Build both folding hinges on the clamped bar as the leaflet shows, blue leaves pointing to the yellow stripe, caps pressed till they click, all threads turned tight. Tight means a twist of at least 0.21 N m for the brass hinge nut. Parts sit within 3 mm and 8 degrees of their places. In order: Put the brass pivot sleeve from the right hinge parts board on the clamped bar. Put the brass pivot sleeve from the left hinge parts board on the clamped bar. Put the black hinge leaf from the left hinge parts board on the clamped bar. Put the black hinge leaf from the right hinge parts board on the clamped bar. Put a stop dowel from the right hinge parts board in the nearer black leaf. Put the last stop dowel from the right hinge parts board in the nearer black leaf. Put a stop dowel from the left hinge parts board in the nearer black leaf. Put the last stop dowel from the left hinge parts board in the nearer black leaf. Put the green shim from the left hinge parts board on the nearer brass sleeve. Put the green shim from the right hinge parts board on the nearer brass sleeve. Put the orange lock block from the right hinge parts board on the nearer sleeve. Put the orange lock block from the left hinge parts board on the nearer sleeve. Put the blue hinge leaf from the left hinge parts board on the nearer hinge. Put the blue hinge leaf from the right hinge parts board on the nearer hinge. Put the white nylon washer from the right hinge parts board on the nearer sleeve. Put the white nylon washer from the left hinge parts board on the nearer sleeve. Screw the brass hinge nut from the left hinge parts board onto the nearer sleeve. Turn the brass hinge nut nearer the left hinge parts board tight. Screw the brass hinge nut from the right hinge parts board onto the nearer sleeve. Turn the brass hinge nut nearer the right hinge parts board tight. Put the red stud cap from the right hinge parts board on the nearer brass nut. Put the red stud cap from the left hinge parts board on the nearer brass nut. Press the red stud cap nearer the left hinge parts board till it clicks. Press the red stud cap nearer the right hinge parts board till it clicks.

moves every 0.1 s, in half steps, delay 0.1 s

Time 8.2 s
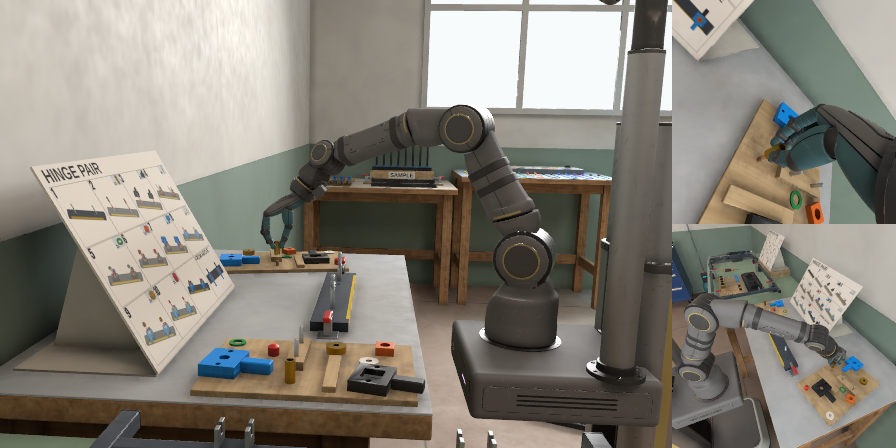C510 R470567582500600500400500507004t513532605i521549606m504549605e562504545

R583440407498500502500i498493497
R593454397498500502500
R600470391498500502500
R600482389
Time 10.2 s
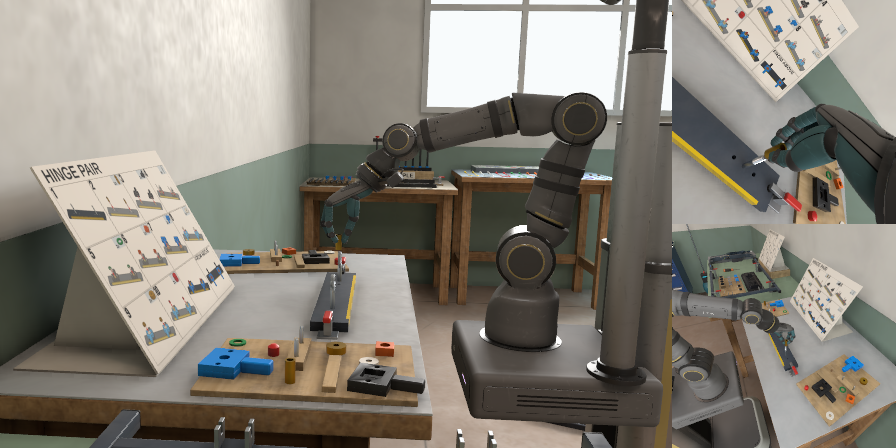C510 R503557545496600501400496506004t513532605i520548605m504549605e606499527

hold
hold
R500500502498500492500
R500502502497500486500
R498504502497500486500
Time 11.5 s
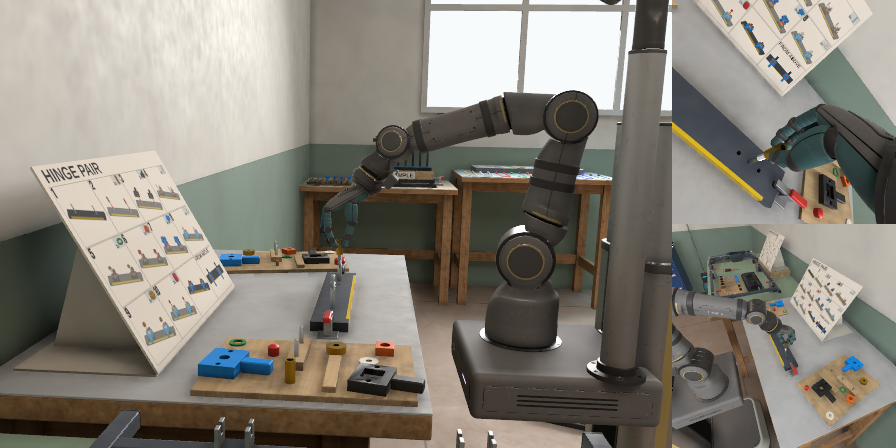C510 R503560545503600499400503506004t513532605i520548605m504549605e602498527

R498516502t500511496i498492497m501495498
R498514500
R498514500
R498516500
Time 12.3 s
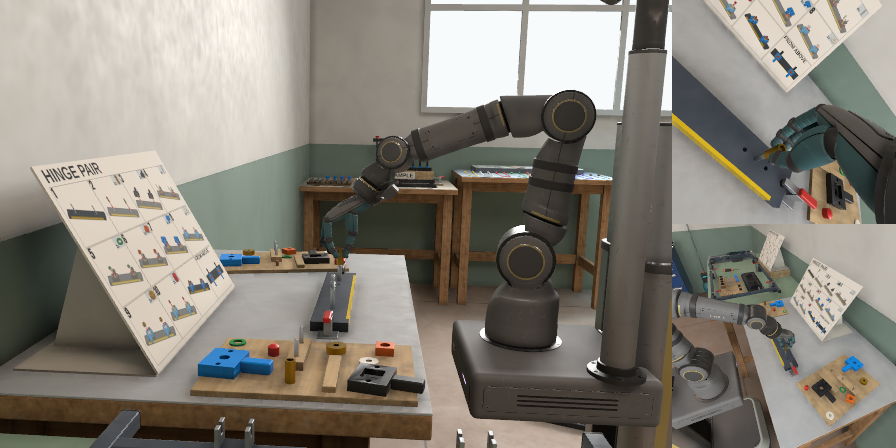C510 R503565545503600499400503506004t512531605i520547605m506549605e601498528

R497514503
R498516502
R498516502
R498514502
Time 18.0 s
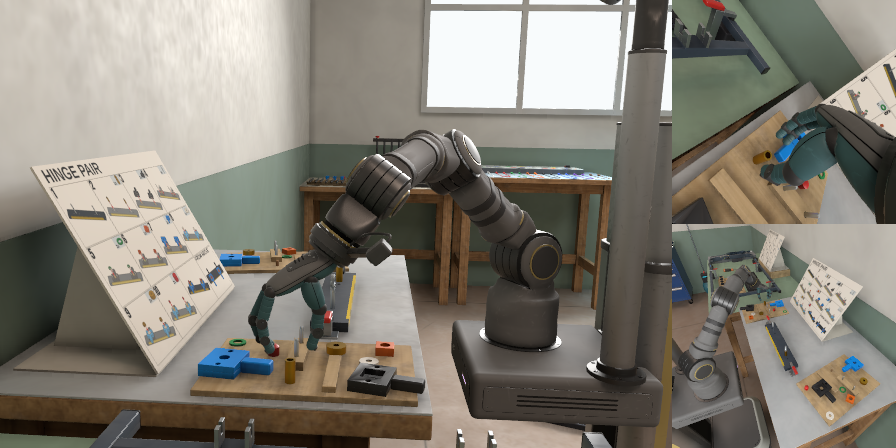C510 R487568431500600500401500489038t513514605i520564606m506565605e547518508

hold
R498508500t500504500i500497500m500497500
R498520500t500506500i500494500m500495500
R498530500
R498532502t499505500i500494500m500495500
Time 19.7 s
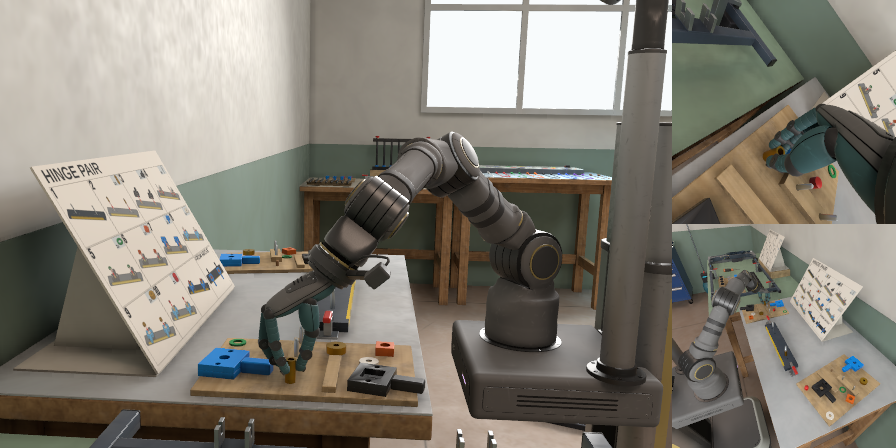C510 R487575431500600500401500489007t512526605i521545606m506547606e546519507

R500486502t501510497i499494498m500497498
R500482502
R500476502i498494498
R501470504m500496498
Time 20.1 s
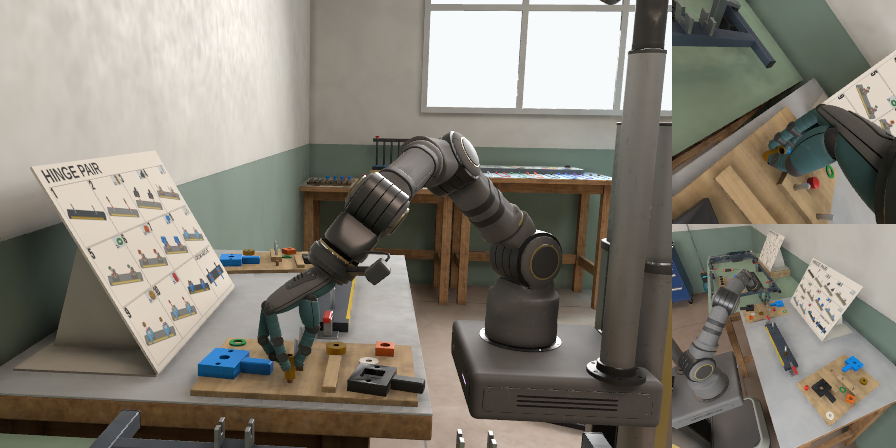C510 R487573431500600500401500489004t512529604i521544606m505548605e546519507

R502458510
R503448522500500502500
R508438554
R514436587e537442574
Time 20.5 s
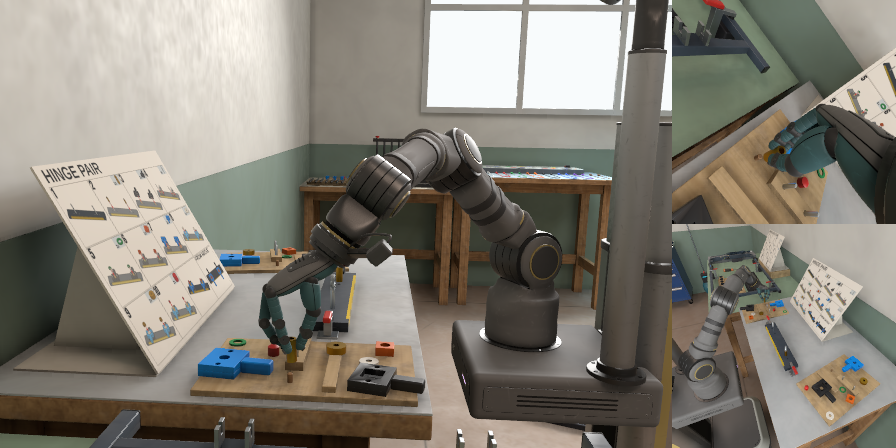C510 R487568432500600500401500489004t512529604i520544606m505547605e548517508

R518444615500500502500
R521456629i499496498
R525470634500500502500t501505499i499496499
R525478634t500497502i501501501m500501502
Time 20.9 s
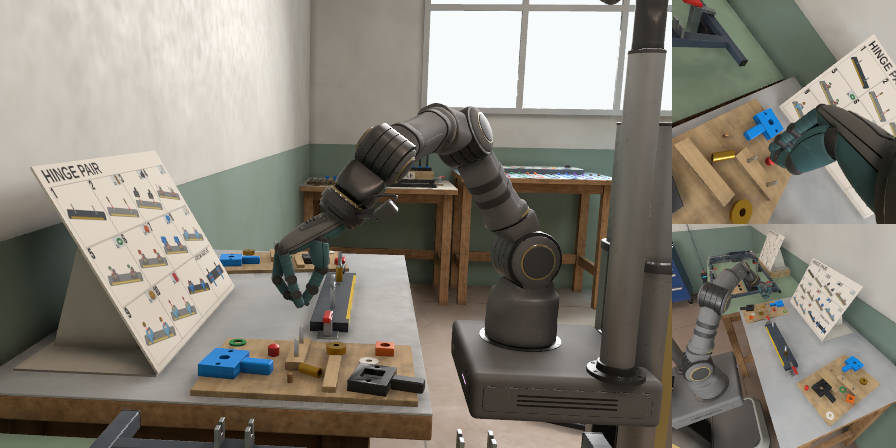C510 R490558448498600499401498489000t513534603i519541605m505544603e556506521

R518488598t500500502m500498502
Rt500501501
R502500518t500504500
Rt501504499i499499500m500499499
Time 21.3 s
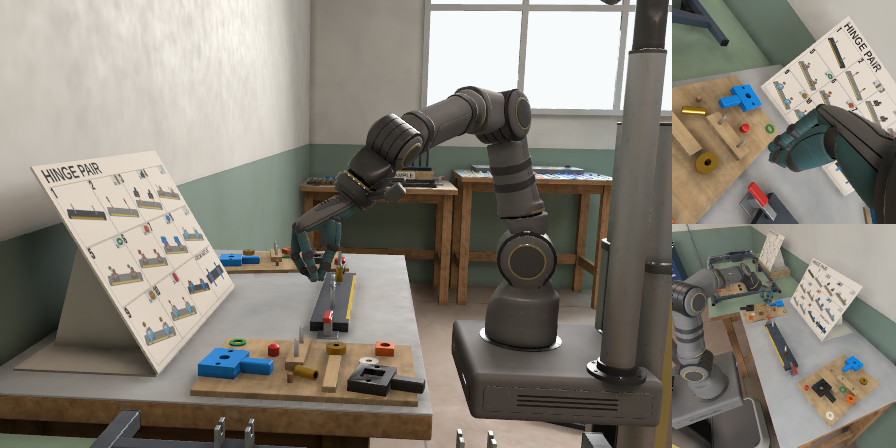C510 R494555465498600499401498489000t512533605i520541605m505543605e573499528

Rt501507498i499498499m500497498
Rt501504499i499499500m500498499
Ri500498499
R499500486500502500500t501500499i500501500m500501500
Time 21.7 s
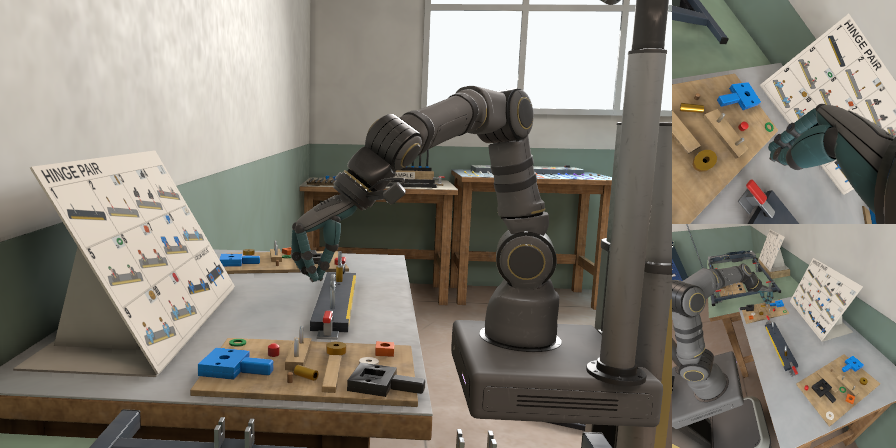C510 R493555466498600500401498489000t512535604i520542605m506542605e573499528

R499498467500506500500t500493500i501509501m500509500
R496498439500510498500t500486500i500517501m501516500
R496498419500514498500t500484500i500517500m500516500
R494500403500518498500
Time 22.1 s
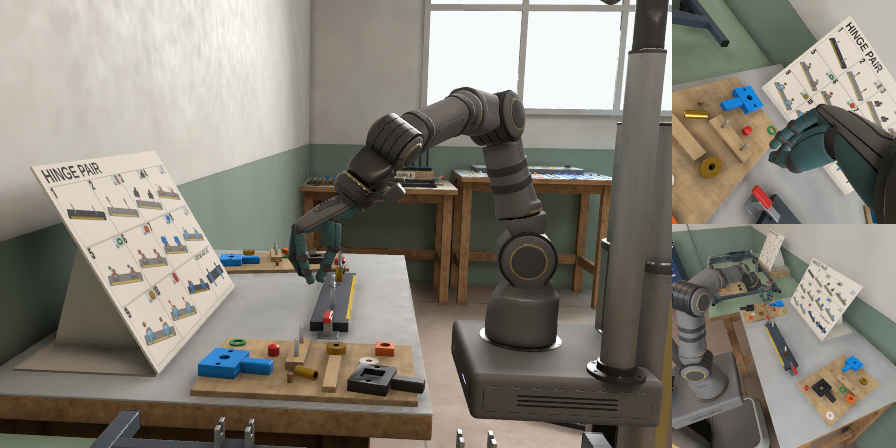C510 R493555461498600500400498492006t513530604i520549606m506549605e568500528

R495500399500520498500t500494500
R495502407500518498500
R496502421500514500500
R498502447500510500500
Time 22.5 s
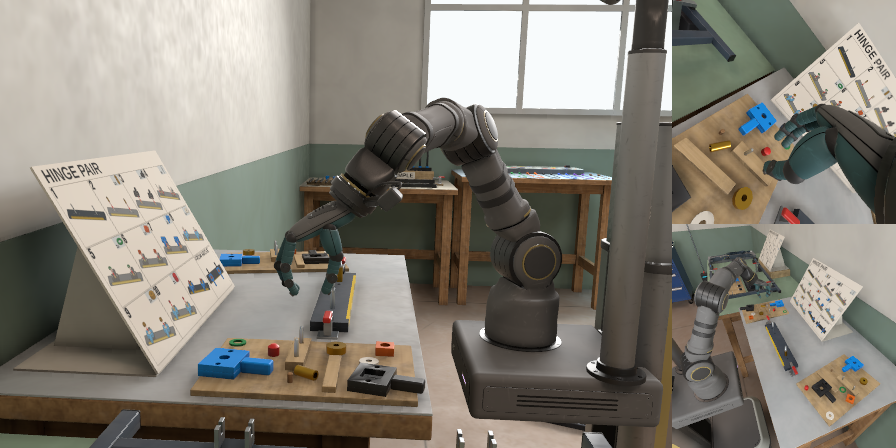C510 R492555445500600500400500502029t513519604i520560606m506560605e555508517

R500500471
R500514492500502500500
R500534500
R498548502
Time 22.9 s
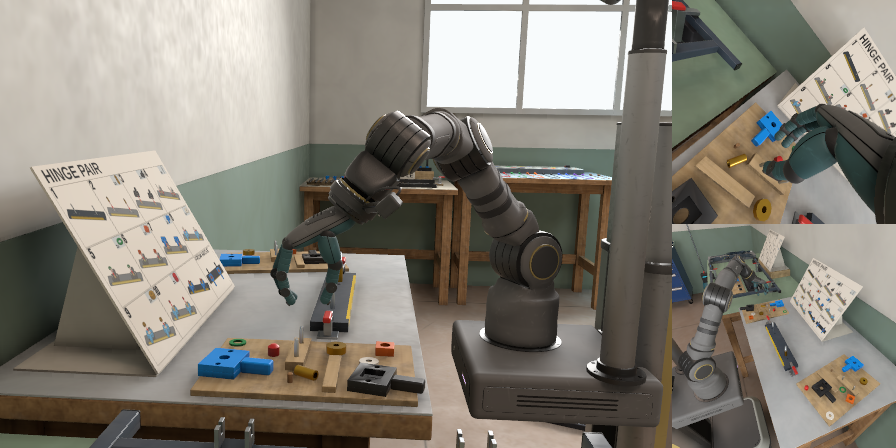C510 R492556438500600500400500507029t513518605i520560606m506560605e552513510

R498546502
R498536502
R500526502
R500516502
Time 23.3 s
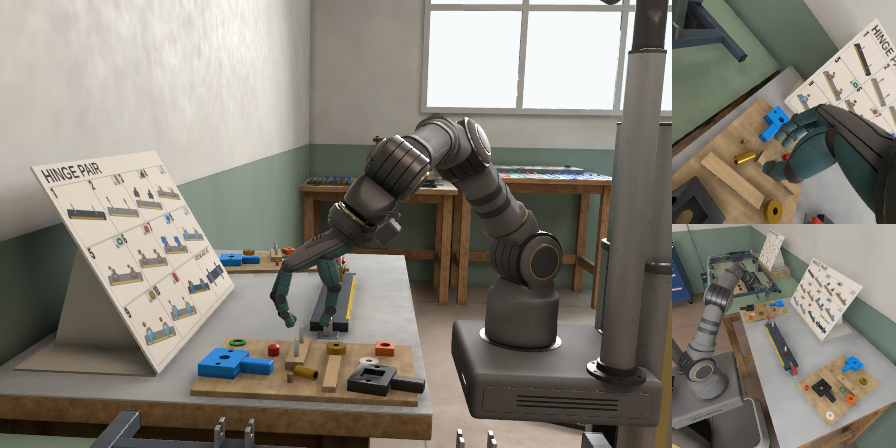C510 R492563438500600500400500507029t513518605i520560606m506560605e551513510

hold
hold
hold
hold
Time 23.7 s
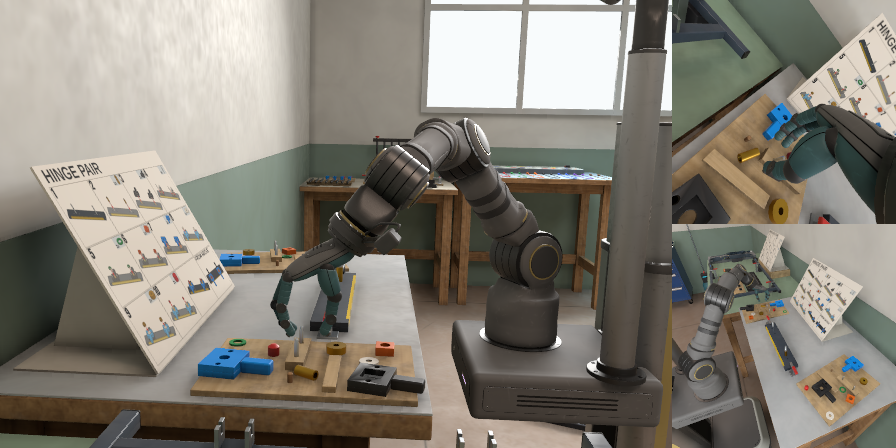C510 R492566438500600500400500507029t513518605i520560606m506560605e551513510

Rt500499500i500502500m500499499
R498498502t500491501i498510501m499489493
Rt500481501i496521501m499479479
Rt500475499i495525499m499480467
Rt500478498i494519497m501487469
Rm501495480
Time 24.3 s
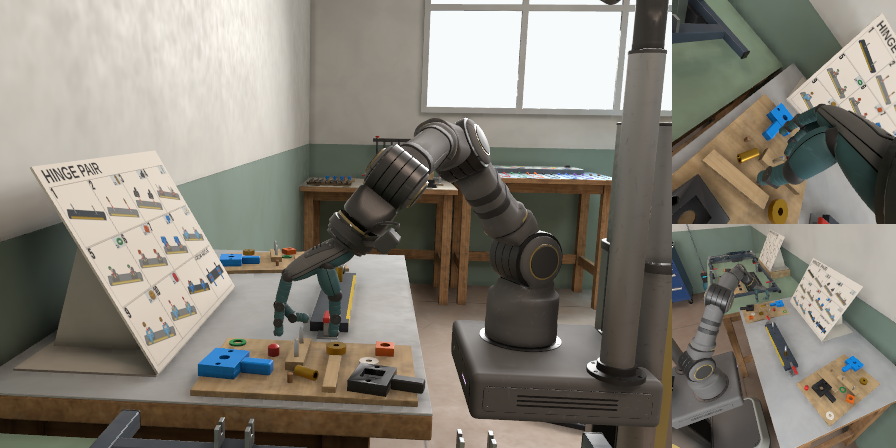C510 R492566438500600500400500507045t513503606i517580607m504541586e551513510

Rm500499490
Rm500500494
Rt500504501i500499500
R500492502t500511501i500493501
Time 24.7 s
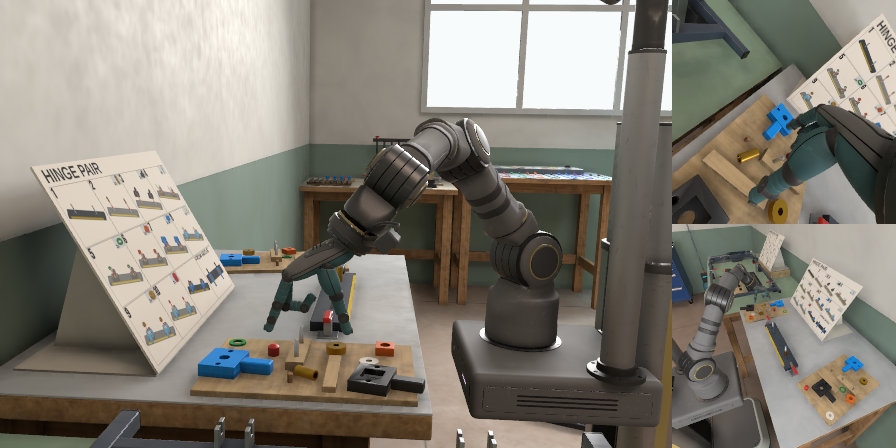C510 R492566438500600500400500507061t513490603i513589604m505537565e551513510

R500484502t500516501i500489501
R500468502t500513500i500486501e498500502
R500454502t500511500i500487500
R500456500504492499500t500512500i500487500
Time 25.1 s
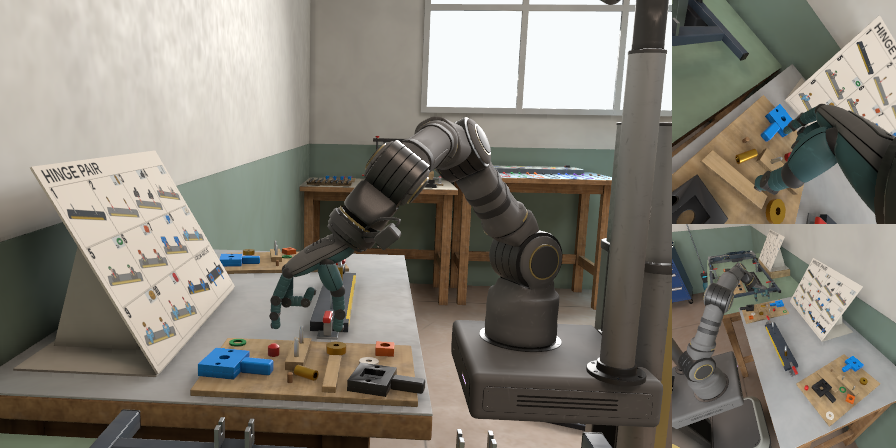C510 R492564438500600500400500507041t513504605i513578605m505537563e551513510

R502470498508480500500t500514500i500488500
R503488495516464500500t500512500i500488500
R505496493521452503500t500502500i500497500m500500499
R506498492526444504500t500497500i500499500
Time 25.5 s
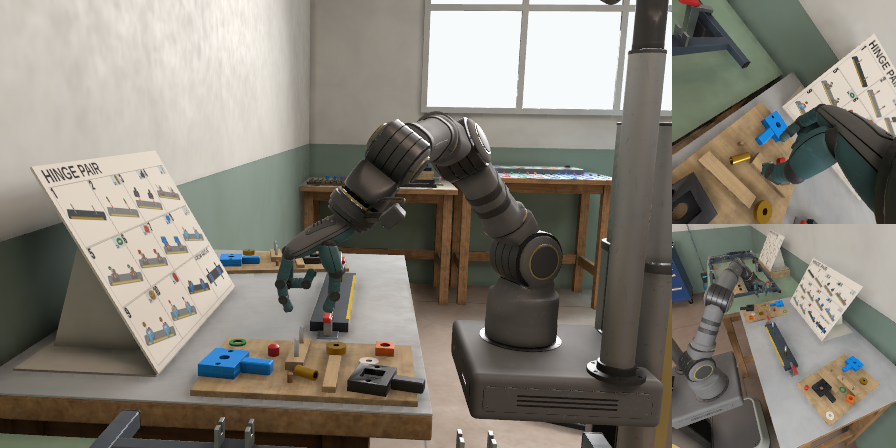C510 R492558437500600504400500497020t513517605i513563605m505537563e551513510

R508500490526440506500t500501500i500497500
R510500490527440508500i500497500
R510500490525440511500t500501500i499500500m500500501
R510500491524440513500t500501500i499500500
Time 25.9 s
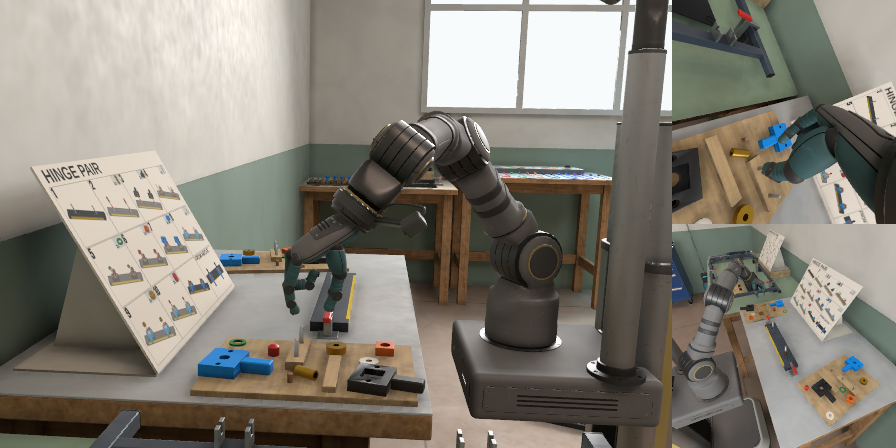C510 R493558436493598518406500465018t513518605i513560605m505537562e551512511

R510498491522440515500t500505499i500495499m500499500e501492522
R511500493521440518500t500501500i500499500m500499500
R511500493521440520500t501505499i501495499m500500499
R511500493519440520500t500499500i500501500m500501500
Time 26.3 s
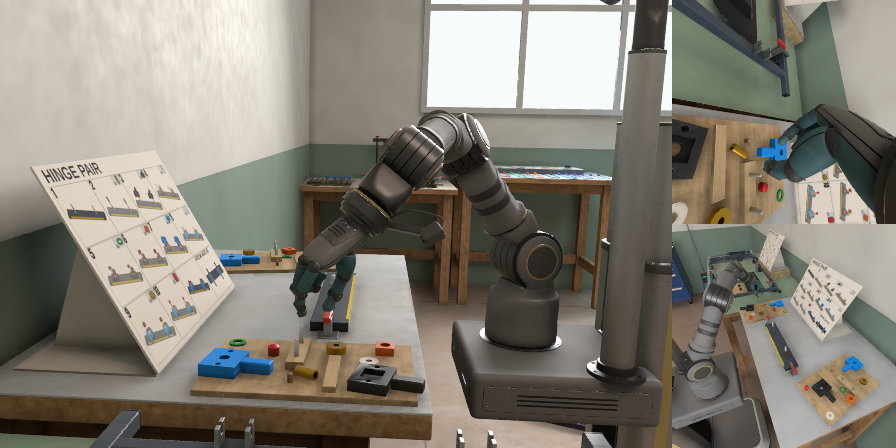C510 R495558434477594526424500435013t513521604i513558605m505536562e552511514

R511500495517440521500t500504499i500496499
R511500495513444520500t500507499i500493499m500500498
R510500498510452518500t501510498i501491498m500500497
R506500499505468513500t500497501i500503501m500499500
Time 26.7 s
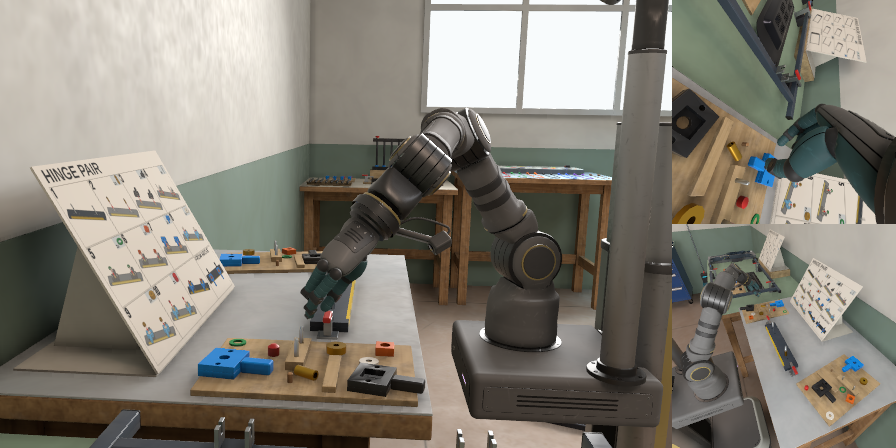C510 R496558433457587525450500413010t513524604i513555604m505537562e554509519

R502500500m500500502
R498522502500494502500m500500502
R500552502m500500501e487508497
R500572502t500499500m500500501
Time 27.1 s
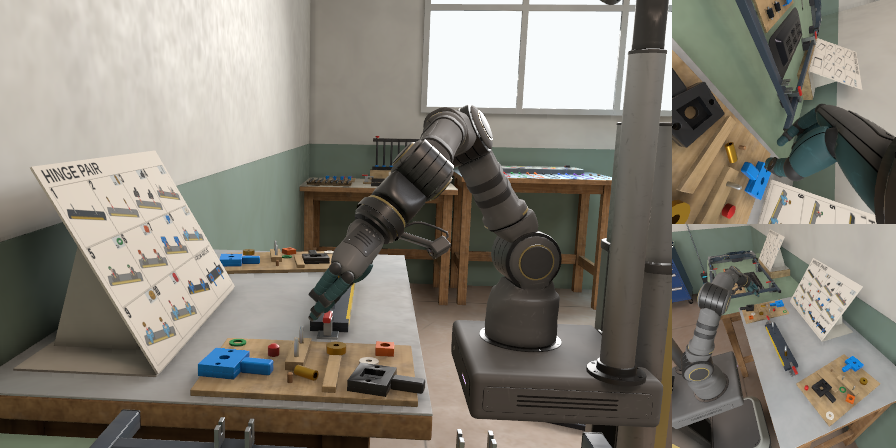C510 R496559432449584520463500407012t513522604i513557605m505536562e554507521

R500574502
R500558502
R498542502
R498524502
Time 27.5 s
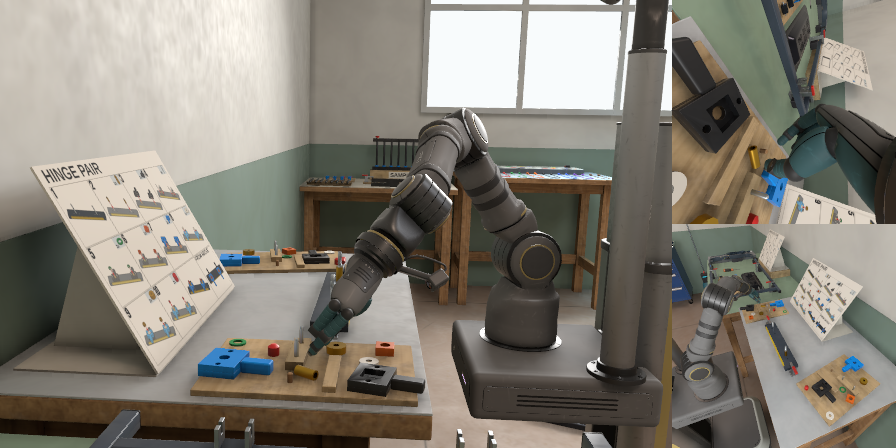C510 R496570432449584520463500407013t513521604i513558605m505536562e552509520

hold
hold
hold
hold
R498502500500510500500
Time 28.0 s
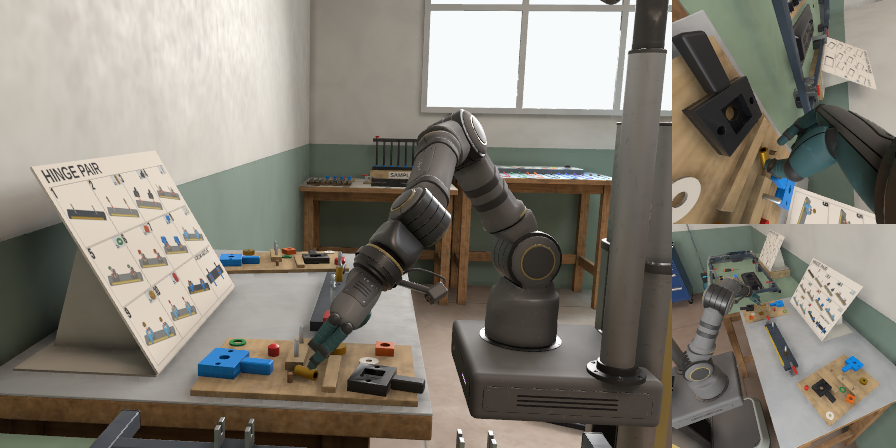C510 R496573432449584520463500407013t513521604i513558605m505536563e552510519

R494504499500522500500
R491508498500534500500
R489510498500538500500
R490512500500536500500
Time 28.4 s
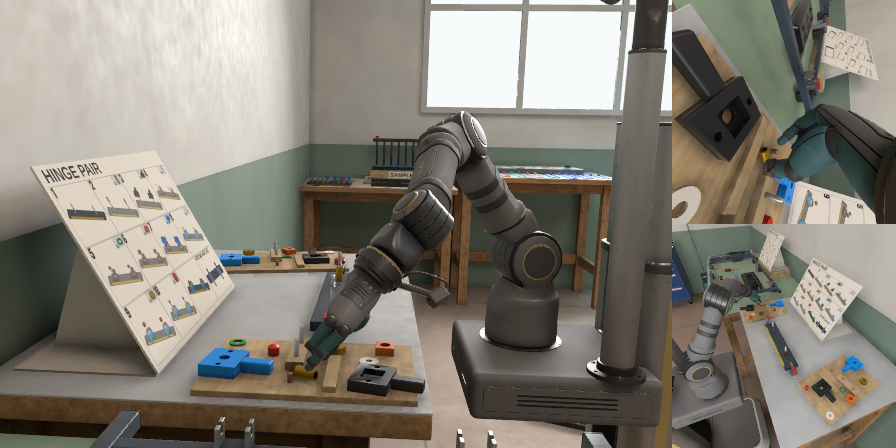C510 R496574432451584525455500411013t513521604i513558605m505536563e551511517

R490510502
R493510506
R493510506
R494512508
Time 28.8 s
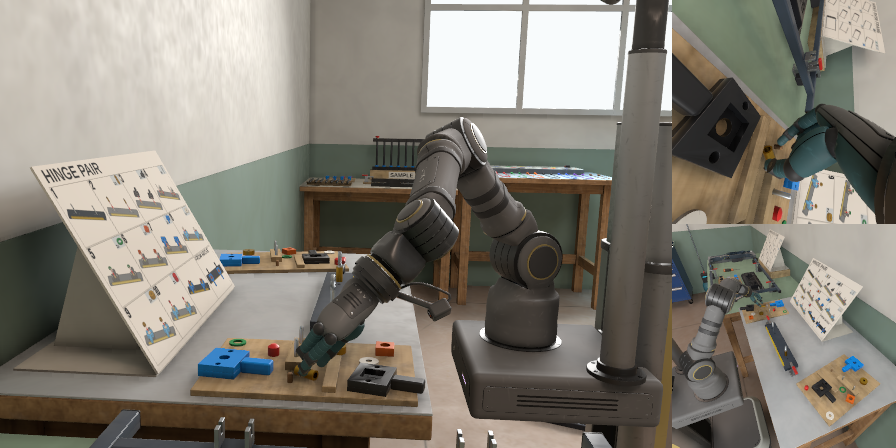C510 R494576432456584532441500419013t513521604i513558605m505536563e550513512

R491512506
R493510506
R495506505
hold
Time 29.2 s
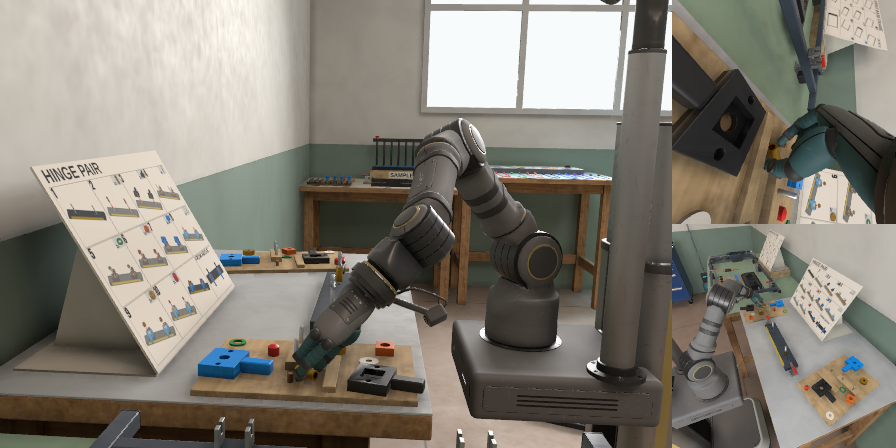C510 R493578433456584532441500419013t513521604i513558605m505536563e550513512

hold
R498500502t500504500i500496500
Rt500505500i500495500
hold
Rt500504500i500494500
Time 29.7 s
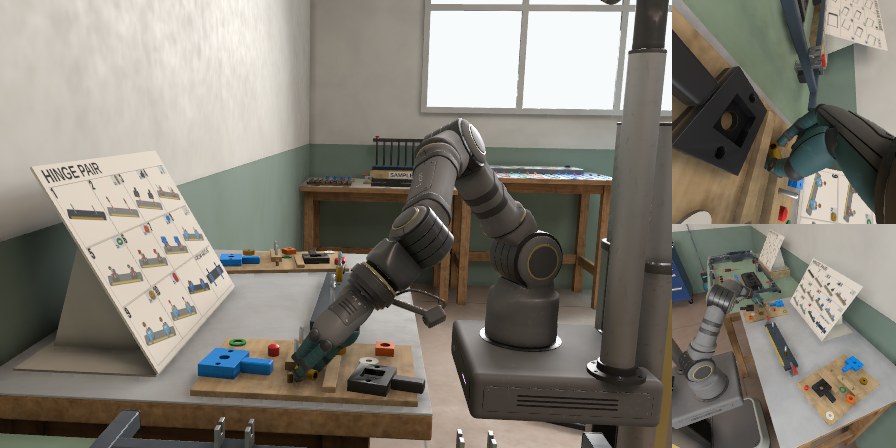C510 R493578433456584532441500419010t513524604i513556606m505536563e550513512

Rt500504500i500494500
Rt500504500i501494500
Rt500504500i501493500
Rt500505500i501492499
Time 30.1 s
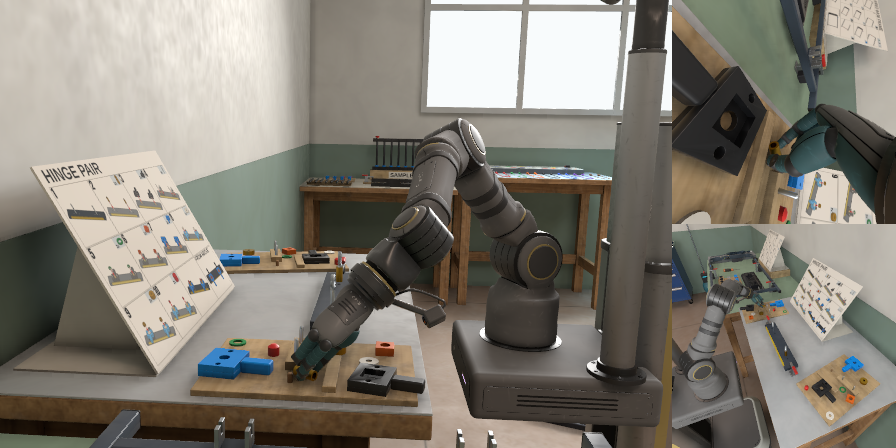C510 R493578433456584532441500419004t513528605i513552606m505536563e550513512

Rt500503499i501494498
Rt501507497i502490496m500500498
R499496504t501512495i502486494m500500497
R500490502
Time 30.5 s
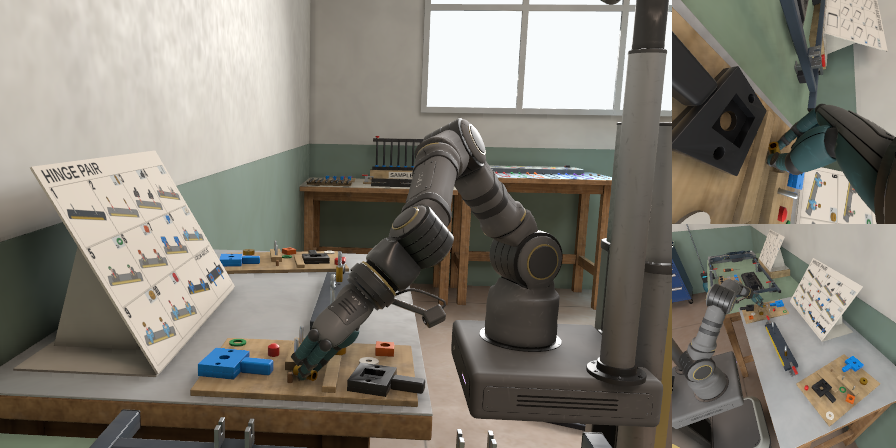C510 R493578433456584532441500419002t513529605i513550606m505536562e550513512

R500478502t501513496m500500497
R500466502t501509497i501491497m500500497
R498452502t501506499i501495499
R498446502t501506498m500500497
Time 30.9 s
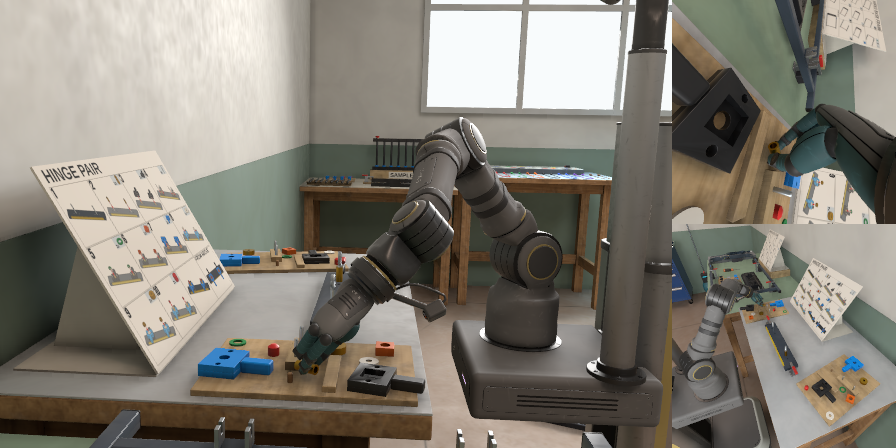C510 R493576433456584532441500419001t513529604i513548605m505537559e550513513

R500458502i501494498
R500476502
hold
R498496502
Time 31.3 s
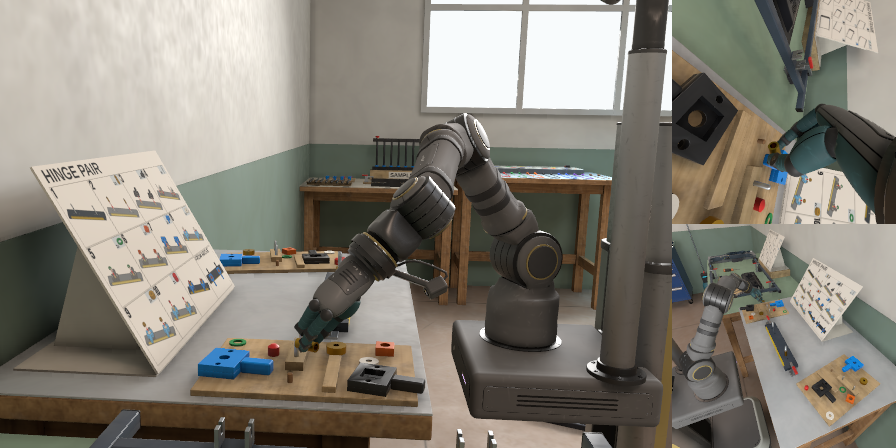C510 R493569433456584532441500419002t513529604i513549606m505537556e552511514

hold
hold
R498490502
R498478502e499500504
R498458502e501498506
